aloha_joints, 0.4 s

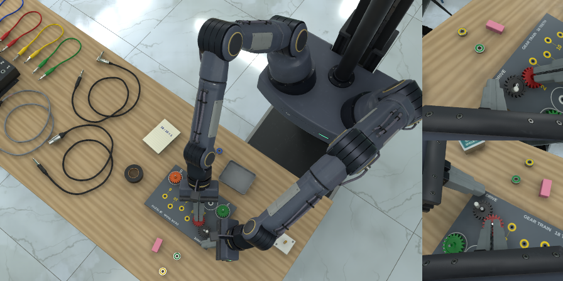R joints -1 49 1 88 2 14 140, 638 -118 46, 48 32 -81, 56 -83 0, 2. L joints -20 70 -16 57 38 35 110, 691 -52 34, 34 -51 -79, -83 -56 0, 0. Torso joints 482. Base. Camera 876 71 1338, -33 -21 -92, -57 82 1
[-0.350, 1.230, -0.283, 0.998, 0.658, 0.614, 1.916, 0.00, -0.012, 0.859, 0.012, 1.536, 0.039, 0.238, 2.441, 0.02, 0.482, 0.000, 0.000, 0.000]

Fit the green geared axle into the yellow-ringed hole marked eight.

[-0.350, 1.236, -0.286, 0.995, 0.656, 0.616, 1.920, 0.00, -0.013, 0.861, 0.011, 1.535, 0.039, 0.239, 2.442, 0.18, 0.482, 0.000, 0.000, 0.000]
